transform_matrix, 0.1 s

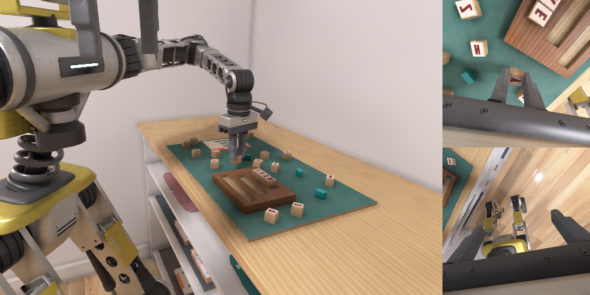R 301 -163 361, 0 0 -100, 0 -100 0, 110. L 343 309 61, 0 0 -100, -54 -84 0, 23. Base. Camera 499 -483 365, -24 91 -33, 97 26 2
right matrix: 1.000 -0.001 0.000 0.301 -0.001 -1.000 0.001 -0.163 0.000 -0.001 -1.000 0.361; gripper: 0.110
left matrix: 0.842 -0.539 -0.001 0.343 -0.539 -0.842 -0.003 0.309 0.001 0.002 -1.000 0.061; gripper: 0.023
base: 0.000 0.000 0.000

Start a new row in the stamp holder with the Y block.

left matrix: 0.812 -0.583 -0.001 0.350 -0.583 -0.812 -0.002 0.295 0.001 0.002 -1.000 0.080; gripper: 0.000
